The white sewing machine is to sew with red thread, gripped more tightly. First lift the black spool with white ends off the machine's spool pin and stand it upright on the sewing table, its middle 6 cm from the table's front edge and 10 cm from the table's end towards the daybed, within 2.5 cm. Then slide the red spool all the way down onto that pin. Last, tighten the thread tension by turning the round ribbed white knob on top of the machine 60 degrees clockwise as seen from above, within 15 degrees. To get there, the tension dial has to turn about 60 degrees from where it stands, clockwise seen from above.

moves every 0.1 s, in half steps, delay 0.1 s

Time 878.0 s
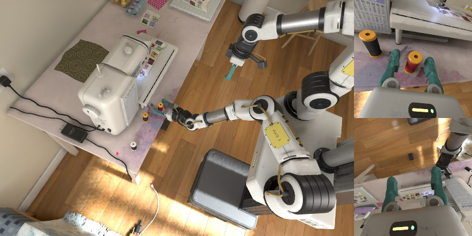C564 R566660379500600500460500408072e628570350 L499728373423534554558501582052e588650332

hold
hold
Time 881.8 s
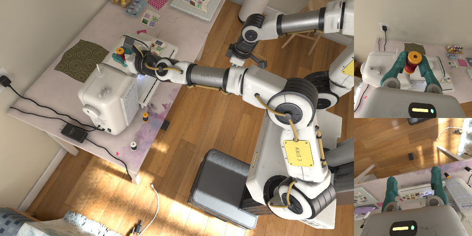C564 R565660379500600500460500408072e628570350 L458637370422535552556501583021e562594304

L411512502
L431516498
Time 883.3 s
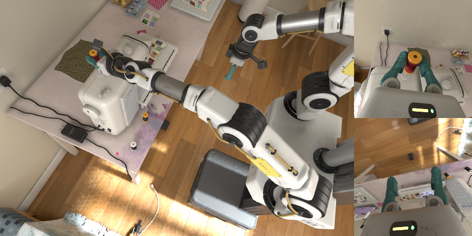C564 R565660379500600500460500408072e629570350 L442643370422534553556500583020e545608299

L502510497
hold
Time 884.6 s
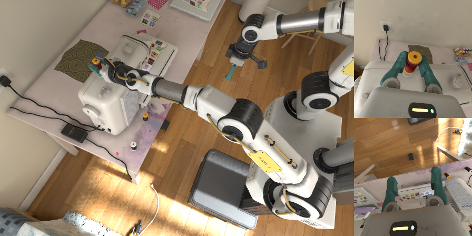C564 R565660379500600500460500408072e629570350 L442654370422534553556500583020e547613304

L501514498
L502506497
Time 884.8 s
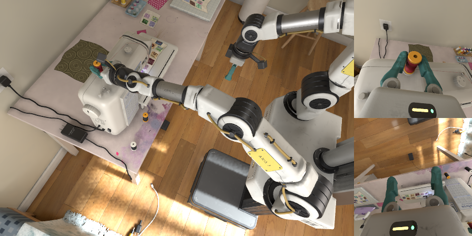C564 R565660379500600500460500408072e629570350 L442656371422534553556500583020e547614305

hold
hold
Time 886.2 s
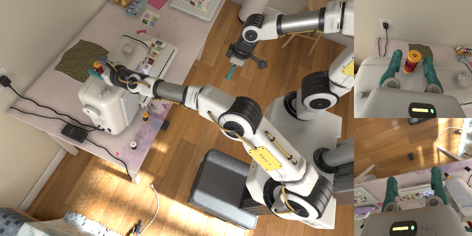C564 R565660379500600500460500408072e629570350 L442657371422534553556500583044e548614306

L519472487e513464492
L535454481
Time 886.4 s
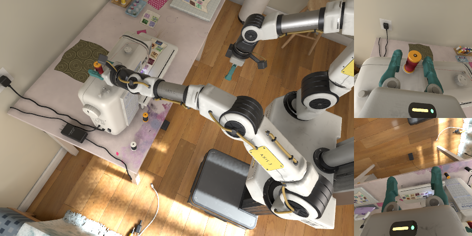C564 R565660379500600500460500408072e629570350 L444654369422534553556500583044e549610305

L546448483498500499500
L553456500498498499500
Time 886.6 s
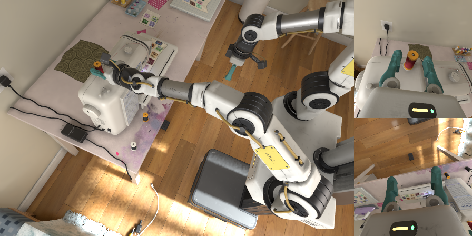C564 R565660379500600500460500408072e629570350 L448649368422534553556500583044e553603305

L556472524497496498496
L558490553498494496500
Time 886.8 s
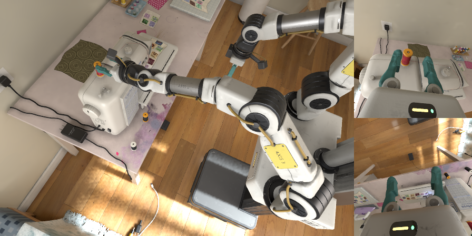C564 R566659379500600500460500408072e628570350 L453646369422535551555500584044e558600307

L560502571496492495500
L562508579496492495500
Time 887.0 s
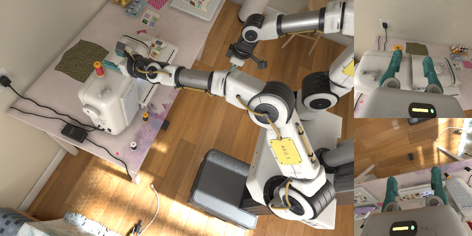C564 R565660379500600500460500408072e628570350 L459647376421537549553500585040e564601312

L561510581498492496500
L553518574498494496500
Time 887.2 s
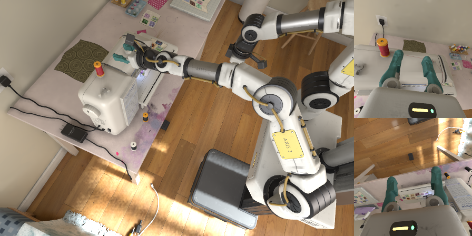C564 R565660379500600500460500408072e628570350 L465648385421539546551500586040e568605318

L540528565499496497500
L519530543498496499500
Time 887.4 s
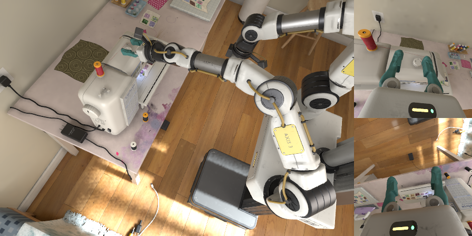C564 R566660379500600500460500408072e628570350 L470652393420541545549500587040e571609321

L504530522
L497516505500500500500
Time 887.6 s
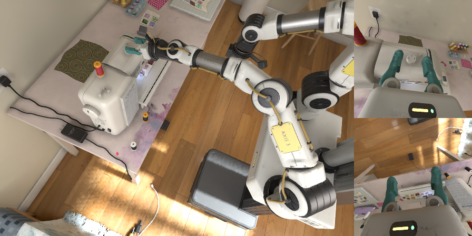C564 R565660379500600500460500408072e628570350 L470655395420541544548501588040e570614323

hold
hold
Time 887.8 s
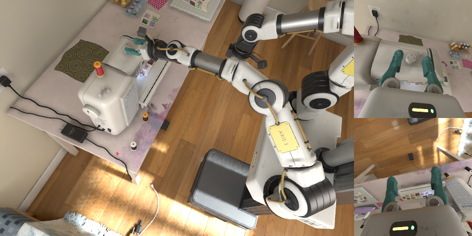C564 R565660379500600500460500408072e628570350 L470655395420541544548500588040e570614323

hold
hold
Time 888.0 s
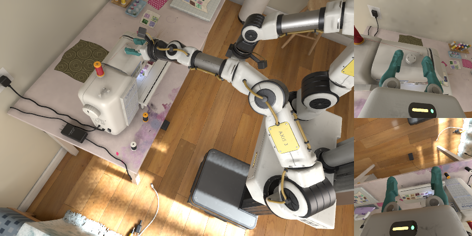C564 R566660379500600500460500408072e628570350 L470655395420541544549500587040e570614323

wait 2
L499498497
L498496496
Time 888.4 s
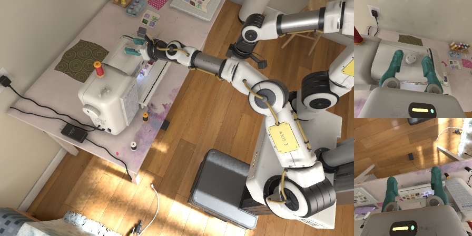C564 R565660379500600500460500408072e628570350 L470655395420541544549500587040e570614323

hold
hold
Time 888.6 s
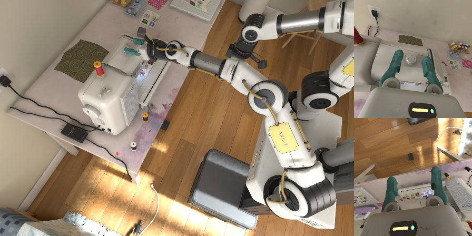C564 R565660379500600500460500408072e628570350 L469655395420541544549500587040e569614323

L502498497
hold
L500504500
L495518504
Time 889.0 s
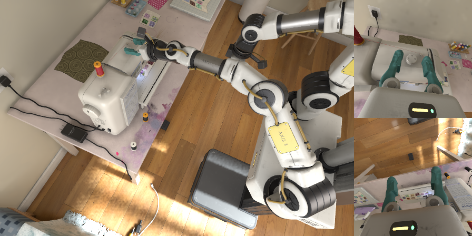C564 R566660379500600500460500408072e628570350 L469655395420541544549500587040e569614323

L491526506
L489526505
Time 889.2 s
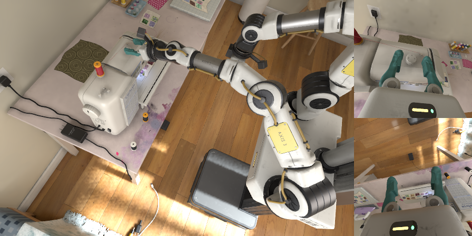C564 R566660379500600500460500408072e628570350 L468657396420541544549500587040e568618324

L491522503
L493520503
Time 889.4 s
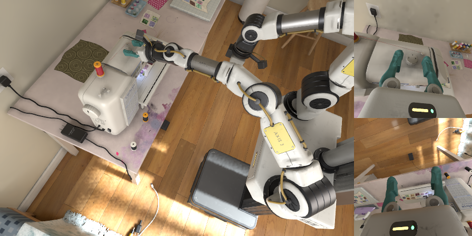C564 R565660379500600500460500408072e628570350 L467660397420541544548500587040e566620324

L497512501
L500504500
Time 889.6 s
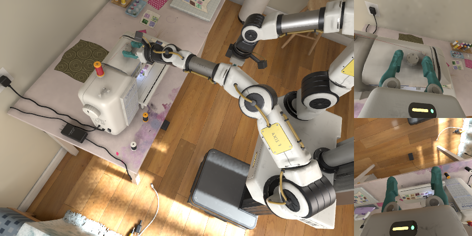C564 R565660379500600500460500408072e628570350 L466662397420541544548500587040e565622324

hold
hold
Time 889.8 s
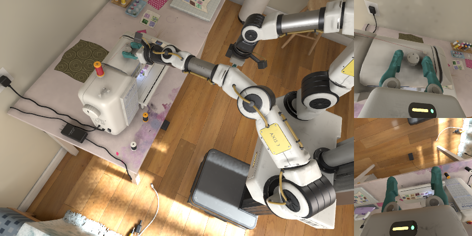C564 R566660379500600500460500408072e628570350 L466662397420541544548500587040e565623324

L502498497500500500480
hold
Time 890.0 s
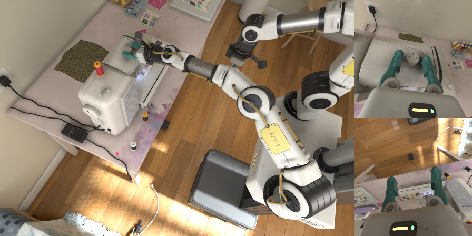C564 R566660379500600500460500408072e628570350 L466662397420541544548500587040e565623324

hold
hold
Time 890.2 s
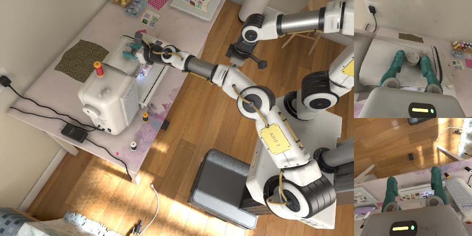C564 R565660379500600500460500408072e628570350 L466663397420541544548500587027e565623324

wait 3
L499496497502500501490
Le490496493
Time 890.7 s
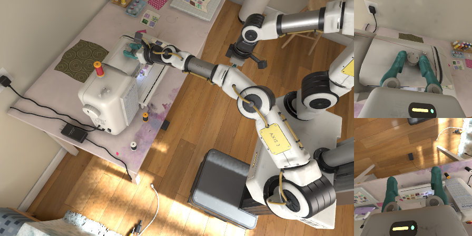C564 R566660379500600500460500408072e628570350 L466663397420541544548500587027e565623324

hold
Le485490487
